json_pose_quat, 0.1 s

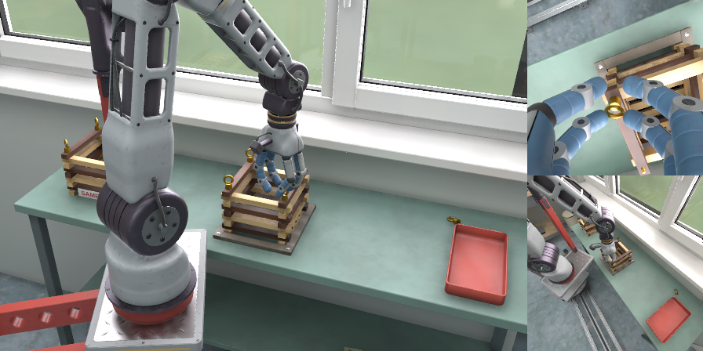R 577 208 892, -3 -2 -100, -74 67 0, 14, tips 19 -15 147, 18 15 147, -18 15 146, -18 -15 147. Base. Camera 484 -894 1584, 5 86 -52, 100 -5 0
{"arm": {"position": [0.577, 0.208, 0.892], "rotation": [0.016, 0.403, -0.915, 0.005], "gripper": 0.014, "thumb": [0.019, -0.015, 0.147], "index": [0.018, 0.015, 0.147], "middle": [-0.018, 0.015, 0.146], "ring": [-0.018, -0.015, 0.147]}, "base": [0.000, 0.000, 0.000]}

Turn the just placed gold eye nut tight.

{"arm": {"position": [0.586, 0.204, 0.891], "rotation": [0.030, 0.639, -0.768, 0.021], "middle": [-0.018, 0.016, 0.146]}}
